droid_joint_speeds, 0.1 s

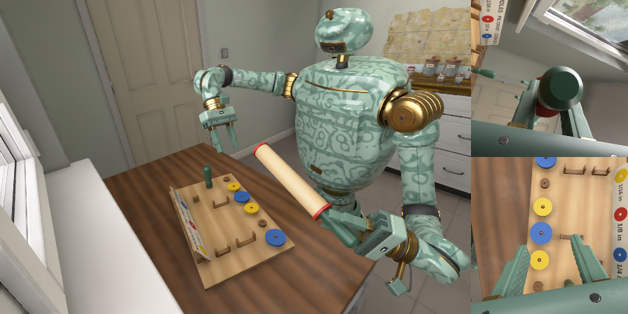R joints 114 34 -93 94 -87 81 -68, 526 -55 207, -1 48 -88, 98 19 10, 50. L joints 6 17 32 113 136 -80 -122, 468 309 161, 65 -73 23, 1 31 95, 25. Torso joints 251. Base. Camera 807 528 520, -41 -78 -48, -87 49 -5

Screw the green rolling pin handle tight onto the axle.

[0.19, -0.14, -0.40, -0.29, -0.28, 0.43, -0.39, 0.55, 0.00, 0.00, 0.00, 0.00, 0.00, 0.00, 0.00, 0.99, 0.000, 0.000, 0.000, 0.00]
